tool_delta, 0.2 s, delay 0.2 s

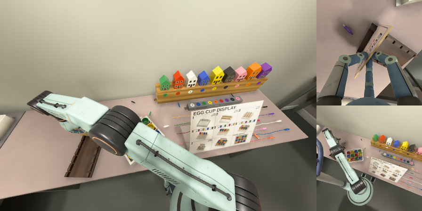R -423 570 248, 1 100 0, -1 0 -100, 7, tips 0 -13 146, 9 6 147, -10 6 147. Base. Camera 685, 0 80 60, 100 0 0

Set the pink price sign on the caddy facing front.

R500500500500500500493t500518490i477486483m522487484 B500500500
